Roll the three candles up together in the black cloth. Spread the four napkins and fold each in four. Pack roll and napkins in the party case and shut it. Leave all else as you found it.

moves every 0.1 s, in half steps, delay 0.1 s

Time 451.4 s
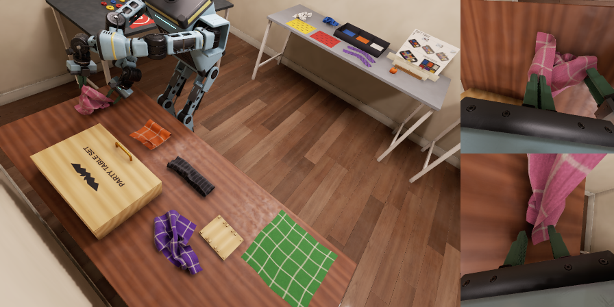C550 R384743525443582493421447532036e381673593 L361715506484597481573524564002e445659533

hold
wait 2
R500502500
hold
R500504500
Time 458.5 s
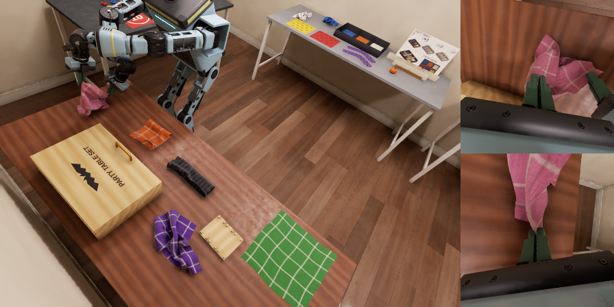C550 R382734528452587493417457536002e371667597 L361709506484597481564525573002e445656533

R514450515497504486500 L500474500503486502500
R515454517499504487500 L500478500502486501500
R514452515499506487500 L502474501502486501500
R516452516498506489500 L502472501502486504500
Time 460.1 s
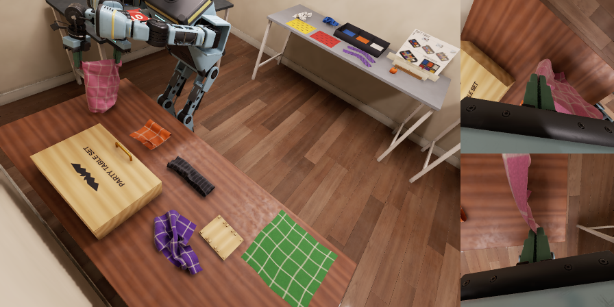C550 R395690542481598490415489551002e358648608 L364683507485597481521522595002e446643535

R514450515497508491500e495472511 L506466502501480503500
R514448515494508491500 L506464502501480503500
R514448515494508491500e497462515 L508464503502480501500
R513448513496510492500e498458518 L507464504502480501500
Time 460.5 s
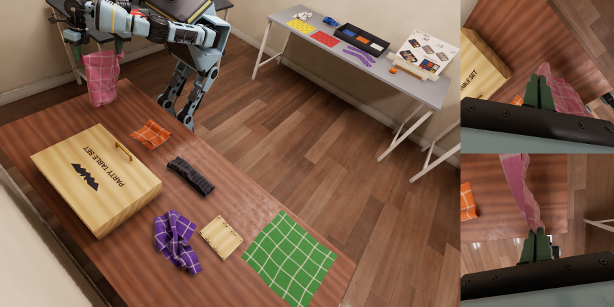C550 R398681545487598488417496556002e357644610 L365676507485597480508521597002e446640536

R513448513496510492500e503458514 L507464504501478503500
R514450512496508492500 L508464503501478503500
R512456511495508494500 L508470503502482501500
R509460508495508494500 L505474503502486501500
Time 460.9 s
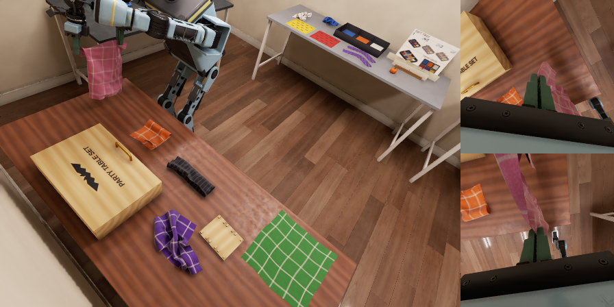C550 R401670548491598485421502561002e357636613 L367668508487597479492520598002e446636539

R507472507 L503480502500488500500
R504482505499502497500 L503486499500492500500
R503492502
hold
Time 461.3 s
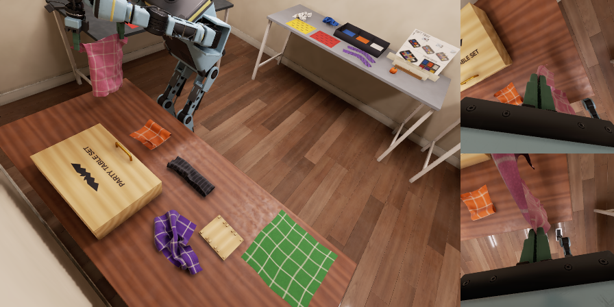C550 R402664550493598484423505563002e357633615 L368664508489597478485520597002e444634542

hold
hold
hold
hold
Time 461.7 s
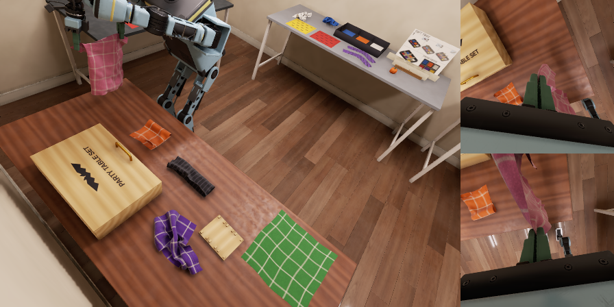C550 R402664550493598484423505563002e357633615 L368664508489597478485520597002e444634542

hold
hold
hold
hold
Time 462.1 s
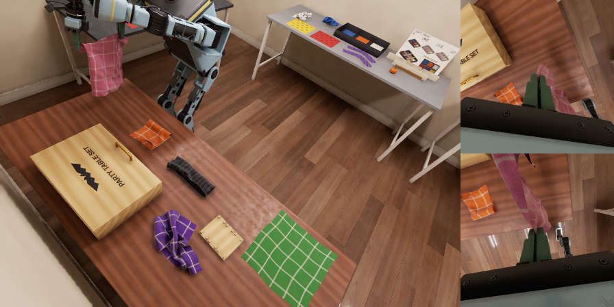C550 R402664550493598484423505563002e357633615 L368664508489597478485520597002e444634542

hold
hold
hold
hold
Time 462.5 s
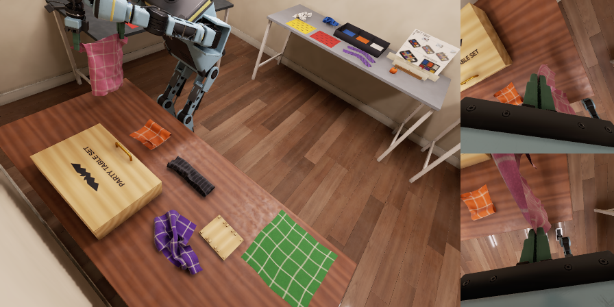C550 R402664550493598484423505563002e357633614 L368665508489597478485520597002e444634542

hold
hold
hold
hold
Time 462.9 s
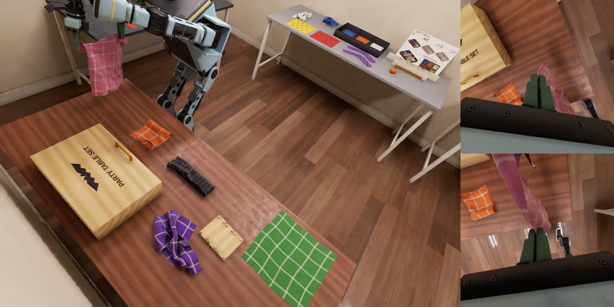C550 R402664550493598484423505563002e357633614 L368665508489597478485520597002e444634542

hold
hold
hold
hold
hold
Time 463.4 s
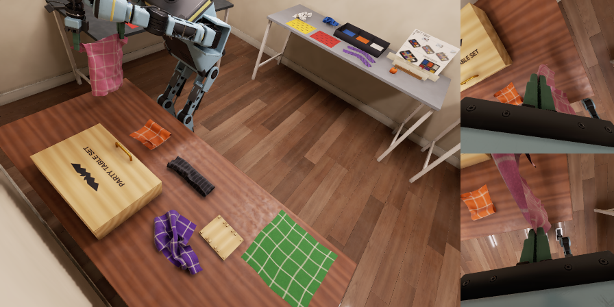C550 R402664550493598484423505563002e357633614 L368664508489597478485520597002e444634542

hold
hold
hold
R505500496498500499500 L504500498
R508502491497500498500 L510502492498498499500
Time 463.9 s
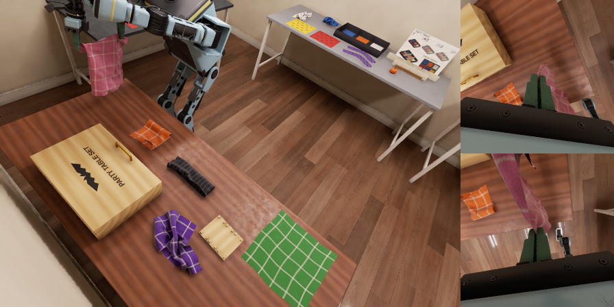C550 R402664550493598484423505563002e357633614 L368664508489597478485520597002e444634542

R516502487497500498500 L517502485498498496500e512492489
R522502481496500495500 L523502480497498493500
R530504474495500494500 L528502476496498492500
R533506469493498493500 L534504472494498491500
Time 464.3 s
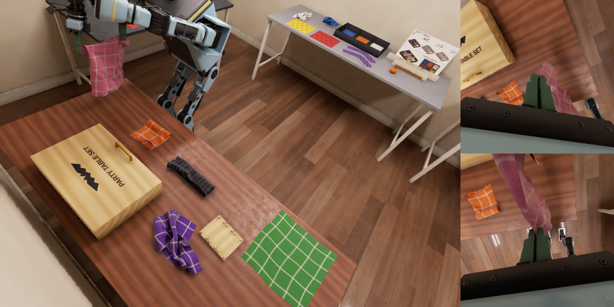C550 R405665547496598481423509563002e359633613 L371665506491597477484522596002e447633539

R536504469491498492500 L536504469494498491500
R537504467491498492500 L536504469495498489500
R536504469493498493500 L536504469495496489500
R537504470493498493500 L536504469494496491500
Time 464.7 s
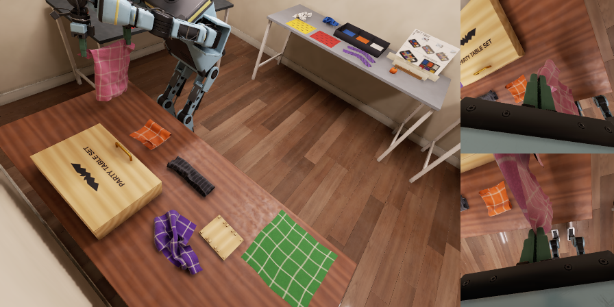C550 R414666539502597476423517561002e364636607 L379666498500596472485527595002e452633534

R537504467493498493500e523498484 L537504470496498492500
R537504467493498493500e523500484 L537504470496498492500
R536502469493498493500 L537504470493498493500
R536504469493500493500 L536504469493498493500
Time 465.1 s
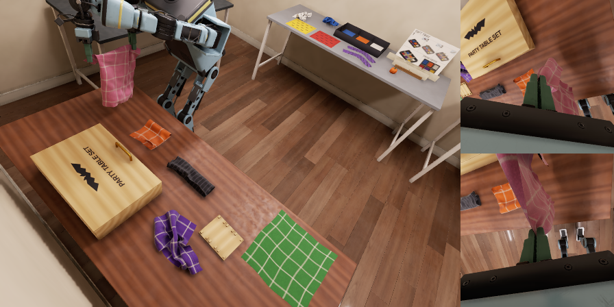C550 R421667533507596472423523560002e368636604 L386667492505595469485531594002e456633530

R536504469493500493500 L536504469495498494500e527492482
R537504470493498493500 L536504469496498492500
R536502469493498493500 L537502470495498494500
R535504470495498494500 L536506471495498494500
